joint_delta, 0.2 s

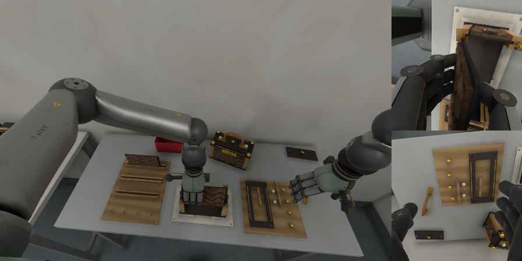R joints 117 69 -130 128 -72 -2 55, 393 -347 269, 1 1 -100, 0 100 1, 108, tips 0 -64 145, 23 62 147, 0 62 147, -23 62 147. L joints 85 15 -113 100 -68 3 -2, 393 39 155, -21 0 -98, 98 5 -21, 2, tips 0 12 145, 23 -6 146, 0 -7 147, -23 -8 146. Torso joints 927. Base. Camera 133 5 827, 66 6 -75, 9 -100 0

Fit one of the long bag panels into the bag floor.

R500500500500500500500501t500500500i500500500m500500500r500500500 L502504494550507431536498t500474486i500516492m500517491r500517492 B500500500
